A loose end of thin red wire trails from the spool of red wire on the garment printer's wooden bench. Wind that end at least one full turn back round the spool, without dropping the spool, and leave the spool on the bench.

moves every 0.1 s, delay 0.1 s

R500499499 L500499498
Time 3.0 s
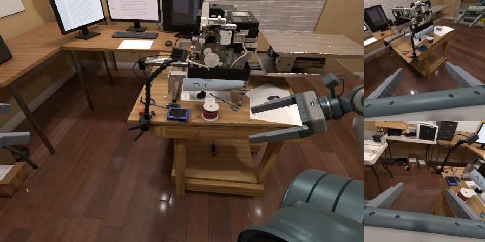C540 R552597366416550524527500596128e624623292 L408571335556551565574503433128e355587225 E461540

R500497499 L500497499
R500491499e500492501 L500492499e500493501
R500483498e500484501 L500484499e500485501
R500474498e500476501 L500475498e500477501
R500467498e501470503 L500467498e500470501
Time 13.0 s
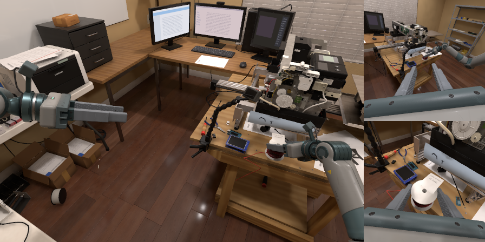C539 R598655402478565573596501528073e617641273 L463580356590531532541466416032e369605272 E482539

R419491461500471505500e506498489 L517511489484498480500
R416491465502470505500 L514509490485498481500
R415487468504469506500 L512508491486498483500
R415481471508469507500 L510507492487498484500
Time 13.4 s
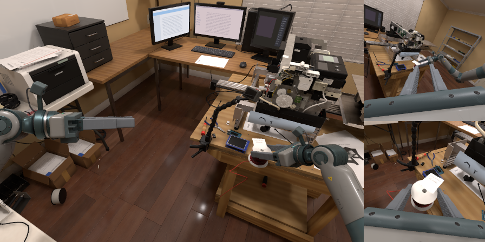C539 R574652391454562563583505555073e619640270 L468583353594516530534445424032e372615267 E482539

R417474473511469508500e495502507 L509507492487498484500
R420466476515469509500e491505511 L508507493486498484500
R423458479518470509500e487506515 L508508493485498483500
R427451481521471510500e484507518 L507507493485498483500
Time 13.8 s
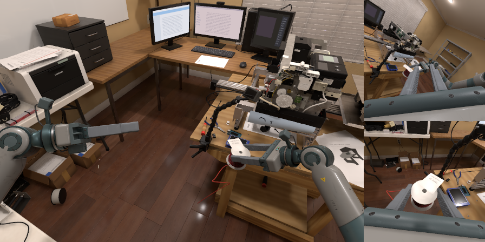C539 R549644383431550552561502579073e617641272 L471586351595504530524429434032e376623262 E482539

R431445482524472511500 L506508494485497483500
R435441481526474511500 L505508494485497483500
R440437480528476512500 L504509494484497484500
R444434478529477513500 L504509495484498483500
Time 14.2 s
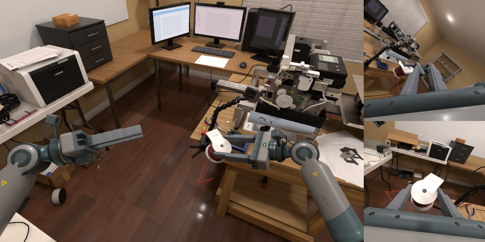C539 R528627377413529539537485592073e611643278 L473589350594492534512416447032e380630256 E482539

R448432477530479514500e466512524 L503510495484498483500
R453430474531480515500e462513524 L503511495483498483500
R457429472532482516500e458513525 L503511495483498483500
R462428469532483517500e457512525 L503511495483498483500
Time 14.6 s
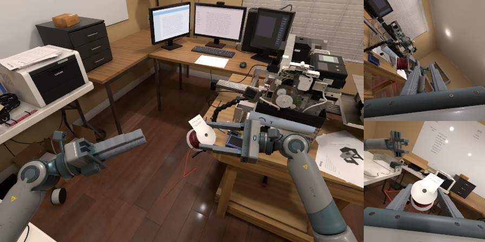C539 R513606370403504524520459589073e601647285 L474592349591481538496407463032e385637250 E482539

R466428467532484517500e454510526 L504512494482498483500
R471428464532485518500 L506512493482499483500
R475429462532486519500 L508512492482499483500
R480436463529488519500 L509511491484500484500
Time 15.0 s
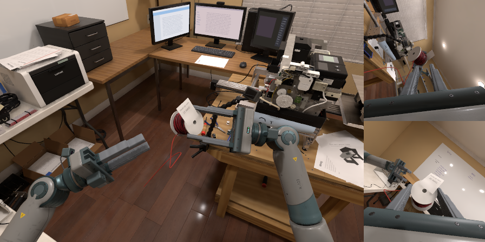C539 R503584360402480505517435574073e587650292 L476596347586472544479404482032e390643242 E482539

R485444465525490517500 L510509491486501486500
R490457471520493514500 L509507492489501489500
R493469478515495510500 L507505493491501492500
R496481486
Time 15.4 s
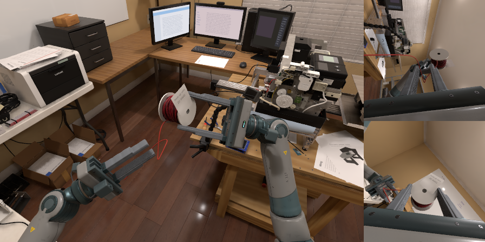C539 R499569350407465490523422558073e575651297 L479599345582467547465406495032e394647238 E482539

L502501497
hold
R500498498501500501500
hold
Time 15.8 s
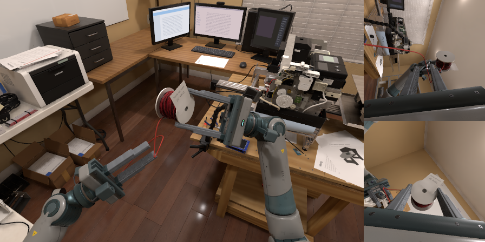C539 R499567349408463487524421556073e574651298 L479599345581467548464407497032e395647237 E482539

R500498499500500501500
hold
hold
L501498498
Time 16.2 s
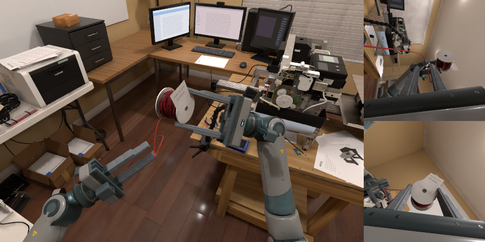C539 R499567349408463487524421556073e573651298 L480599345581467548464407497032e395647237 E482539

hold
hold
L500499498
hold
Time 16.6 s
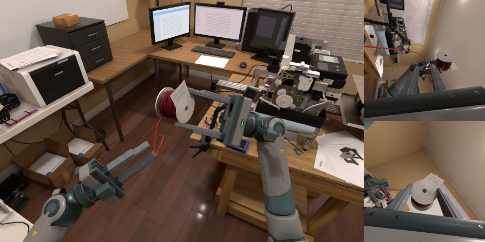C539 R499567349408463487524421556073e573651298 L480599344581467548464407497032e395647237 E482539

hold
L501498503499505497500
L503497508499511494500
L507495513499515492500
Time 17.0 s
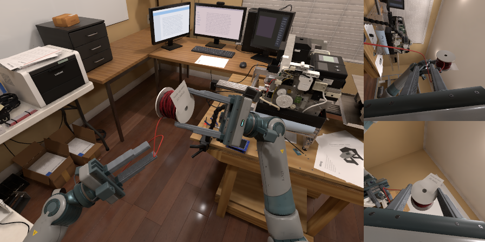C539 R499566349408463487524421556073e573651298 L480599345582465545462408499032e396647239 E482539

L510493515498517491500
L513491516498518491500
L515489515498517492500
R500499498 L516489512499513494500
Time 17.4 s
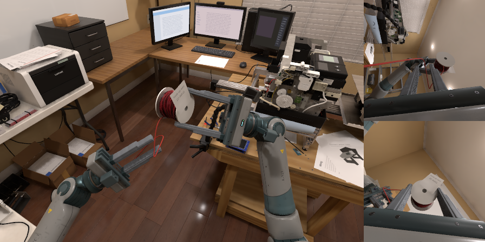C539 R499567349408463487524421556073e573651298 L483597350586458530453412509032e403646251 E482539

L516490508499508496500
L513492504
L510494502500502500500
hold
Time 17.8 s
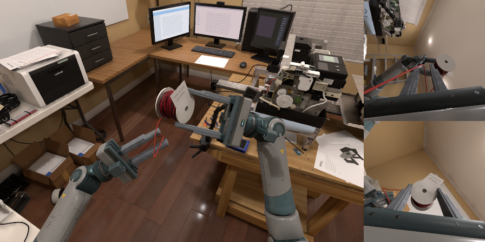C539 R499567349408463487524421556073e573651298 L488595353586455524451414513032e407645257 E482539

L502497500500500500468
L501499499500500500500
L500499499
hold
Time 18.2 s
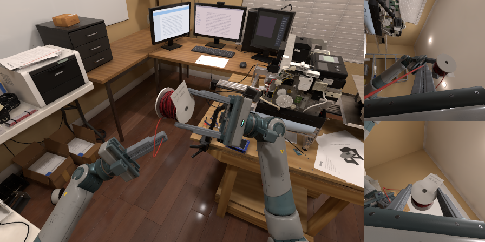C539 R499567349408463487524421556073e573651298 L488594353586455523451414513000e407645258 E482539

hold
hold
R499495497497497501500 L499493491505501499500
R499491494493494502500 L497486481510503499500
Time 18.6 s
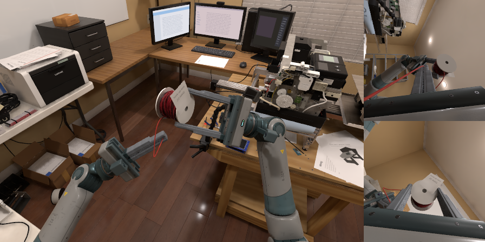C539 R499567348408462487524421556073e573651298 L488594353586455523452413512000e407645258 E482539

R498487492487489503500 L495477468518505498500
R497484489483485504500 L492470458525506497500
R494483488478481503500 L489466449532506497500
R492485488476479501500 L487465444538506497500
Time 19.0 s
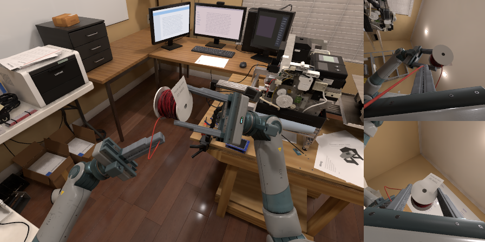C539 R498563346412457481517432572073e572650300 L487586342586450507450413495000e408645258 E482539

R487493489474478497500 L485469442544504500500
R482503491475479492500 L485475446549502503500e498490518
R477515495476482487500 L485483455551499508500e491485522
R475523498479485484500 L484490466550496511500
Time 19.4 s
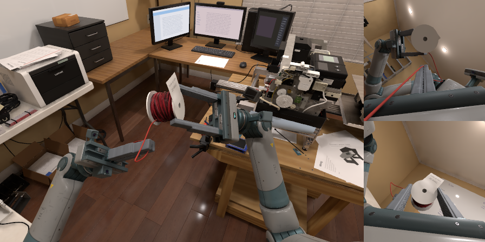C539 R493562343414456473495454589073e574648303 L483578326588456482452424456000e407643262 E482539

R474529501483489482500 L480494479546494512500
R475530503487492481500 L476497489542492512500
R477528502492494482500 L472494498536491510500
R479523500496495485500 L469490504530491507500
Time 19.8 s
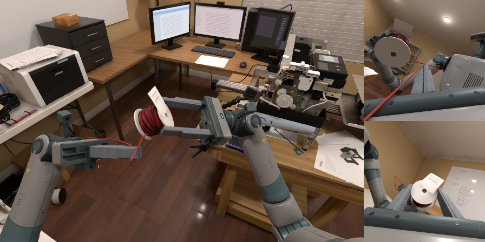C539 R485571344410469469477472593073e580644307 L476576321594479474467448421000e400636268 E482539

R482516495500495488500 L469484507522492503500
R483508489503494492500 L469479507516494498500
R484501481506492495500 L472474506511496493500
R485495475509490499500 L476470504506499489500
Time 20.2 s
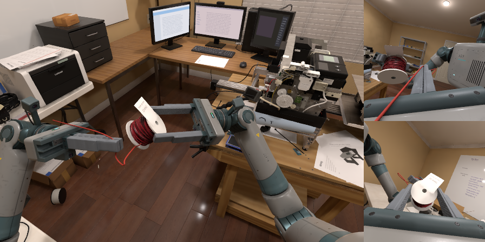C539 R480575342409479463469473591073e580641312 L466571323596486477474465410000e395631270 E482539

R487490471511488502500 L479468501502501486500
R488486468512488504500 L483467499499504484500
R489483466513487506500 L486468498496506482500
R489481465514488508500 L489469498493508481500
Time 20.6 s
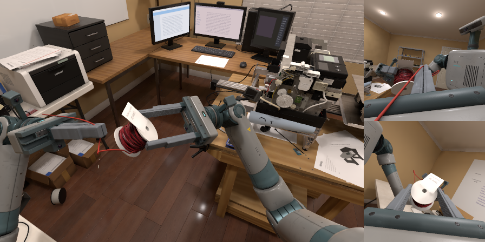C539 R476572333416482450459462583073e574639317 L460561323592471475466471410000e398632272 E482539

R489480465515488509500 L492471498491510480500
R489479466516489511500 L493474499489512479500
R489479468517490511500 L495476500487515479500
R488479471518491512500 L496479502485517479500
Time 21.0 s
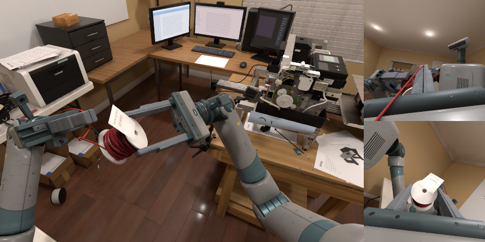C539 R472566322424483437454444569073e564637321 L458553323580449469450471419000e407635274 E482539

R487480475520493513500 L497482503484519481500
R486480477522494514500 L498485504483521482500
R485482480524495514500 L498488505482524484500
R485483482526496514500e464481518 L497492505481527486500
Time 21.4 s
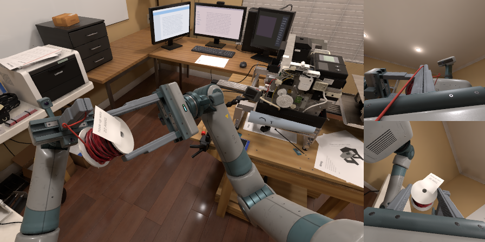C539 R468560315431488428459424551073e554634326 L457548325560429464428471437000e418639275 E482539

R484485484530498515500 L496495505482530488500
R484487486533499515500 L494498503483532490500
R484490487537498515500 L493500501485533492500
R486493489540498515500 L491501499487533494500
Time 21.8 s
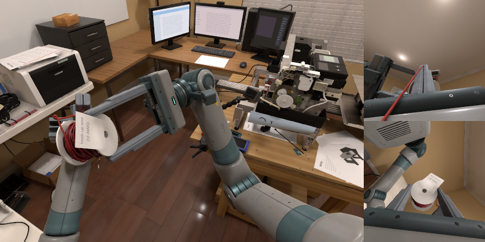C539 R463557311434502425473406521073e544626332 L455547326538415463409472471000e426641275 E482539

R488496490540497514500 L491501497490529495500
R491499492537497513500 L491502497493524495500
R493500494531497510500 L493502497495518496500
R496500496523497507500 L494501497497513497500
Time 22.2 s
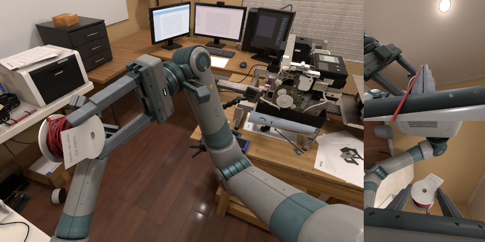C539 R460556308434523428487403481073e538616339 L453548326522410462403476500000e429642274 E482539

R498499497514498504500
R499499498 L498500498499504499530
L499500499500501500500
hold
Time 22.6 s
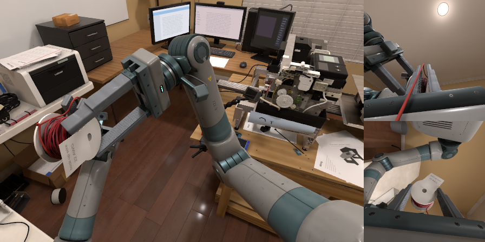C539 R459556308435529430491405470073e537613342 L452548326519409462403477507030e430643273 E482539

hold
L500500499
L499505503
L498511508
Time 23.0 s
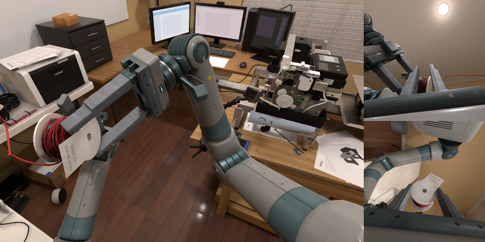C539 R459556308435529430491405470073e537613342 L452549326519409462403477507030e430643273 E482539

L497518513
L496523516
L496523515
L496519512
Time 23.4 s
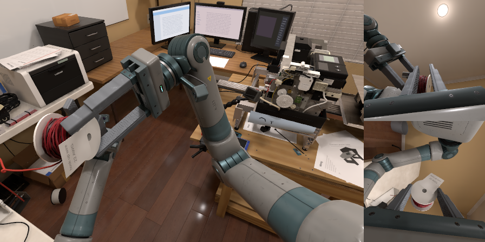C539 R459556308435529430490405470073e537613341 L450555331519409462403477507030e430641275 E482539

L497512507
hold
hold
hold
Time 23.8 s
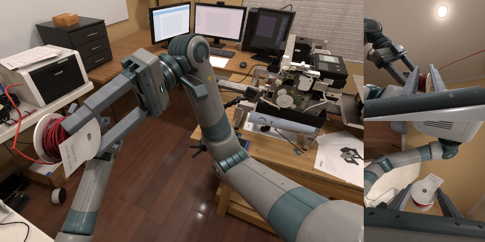C539 R459556308435529430491405470073e537613341 L450558333519409462403477507030e430641276 E482539

hold
hold
hold
R501500498
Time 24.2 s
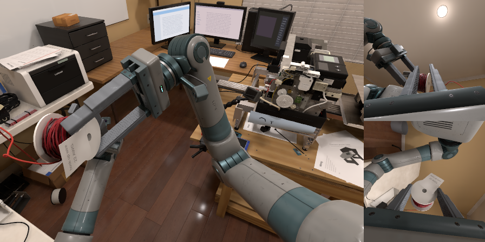C539 R459556308435529430491405470073e537613341 L450558333519409462403477507030e430641276 E482539

hold
hold
hold
hold
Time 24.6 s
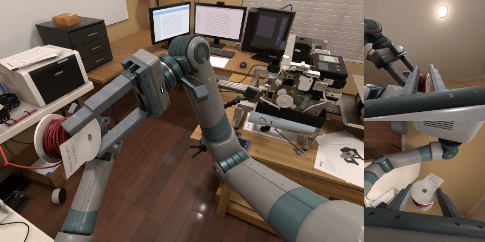C539 R460556308435529430491405470073e537613341 L450558333519409462403477507030e430641276 E482539

hold
hold
hold
hold
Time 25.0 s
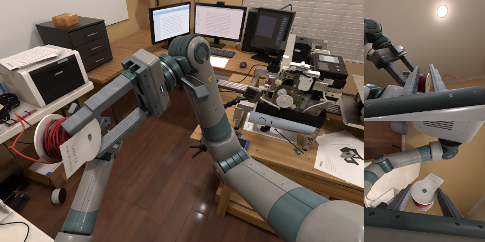C539 R460557308435529430491405470073e537613341 L450558333519409462403477507030e430641276 E482539

hold
hold
hold
hold
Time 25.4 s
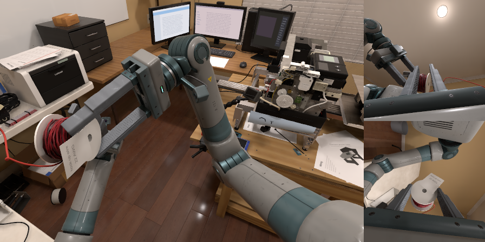C539 R460557308435529430491405470073e537613341 L450558333519409462403477507030e430641276 E482539

hold
hold
hold
hold
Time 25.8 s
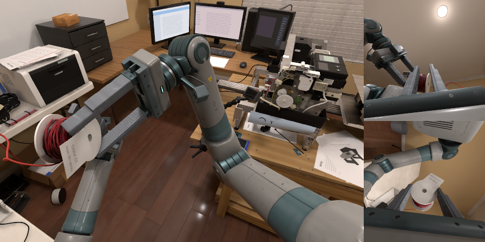C539 R460556308435529430491405470073e537613341 L450558333519409462403477507030e430641276 E482539

hold
hold
hold
hold
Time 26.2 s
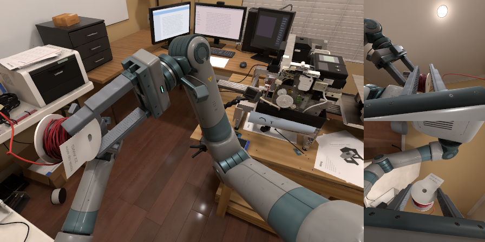C539 R460556308435529430491405470073e537613341 L450558333519409462403477507030e430641276 E482539

hold
hold
hold
hold
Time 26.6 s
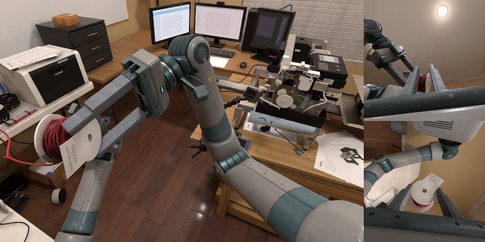C539 R460556308435529430491405470073e537613341 L450558333519409462403477507030e430641276 E482539

hold
hold
hold
hold
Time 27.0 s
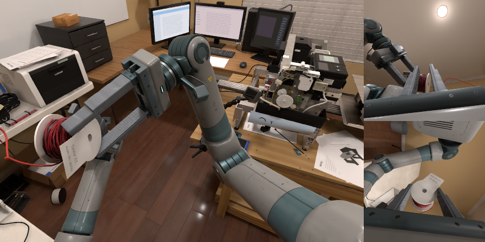C539 R460556308435529430491405470073e537613341 L450558333519409462403477507030e430641276 E482539

hold
E504500
E524500
E555500
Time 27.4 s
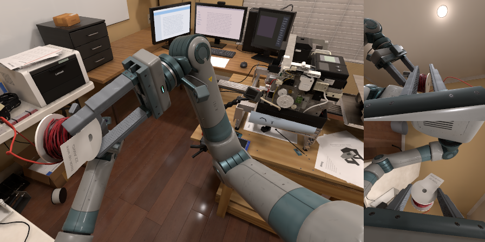C539 R461556309433529432490405470073e539613340 L452558334518409462403477509030e431641278 E483539

E587500
E605500
L500499498 E603500
E579500
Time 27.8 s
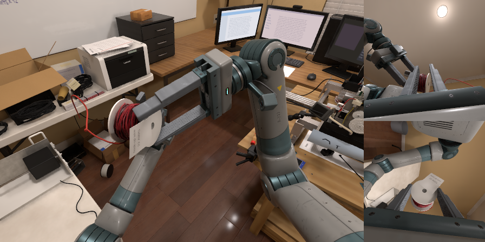C539 R494557318412529462479405476073e578613318 L495558345502409458414477545030e454641301 E505539

R500499499501500500500
hold
hold
hold
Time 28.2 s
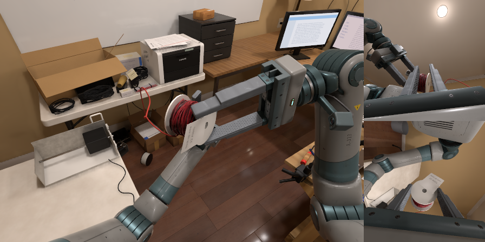C539 R508557318407529476475405479073e591613305 L513558345495409458422477558030e465641308 E514539

hold
hold
hold
hold
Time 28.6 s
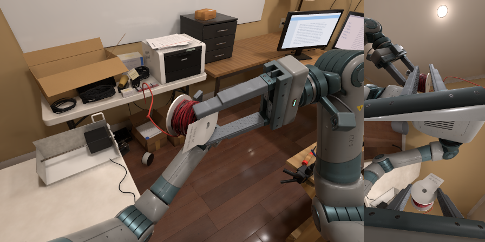C539 R508557318407529477475405479073e591613305 L513558345495409458422477558030e466641308 E514539

hold
hold
hold
hold
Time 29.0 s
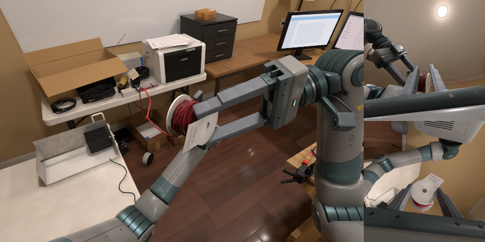C539 R508557318407529477475405479073e591613305 L513558345495409458422477558030e466641308 E514539

hold
hold
hold
hold
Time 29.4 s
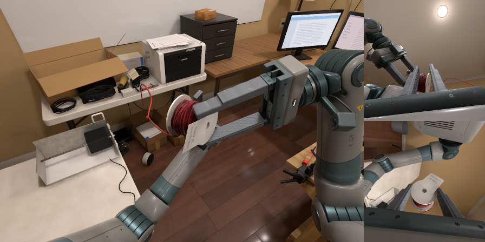C539 R508557318407529477475405479073e591613305 L513558345495409458422477558030e466641308 E514539

hold
hold
hold
hold
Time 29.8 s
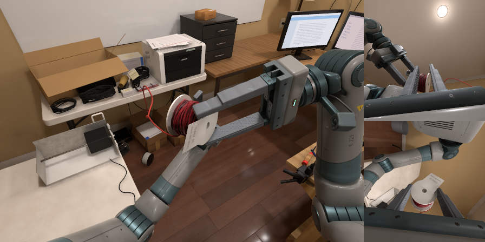C539 R508557318407529477475405479073e591613305 L513558345495409458422477558030e466641308 E514539

hold
hold
hold
hold
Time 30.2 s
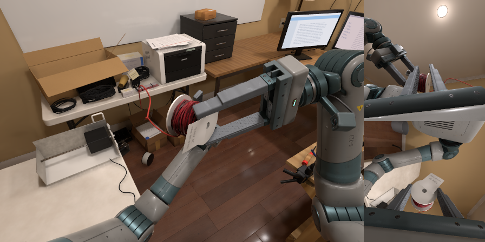C539 R508557318407529477475405479073e591613305 L513558345495409458422477558030e466641308 E514539

R498497496494501500500 L500500496502497503500
R498496493487501499500 L501501492504494506500
R496495489477502498500 L502505486507488510500
R495493486468503496500 L505508481510484513500
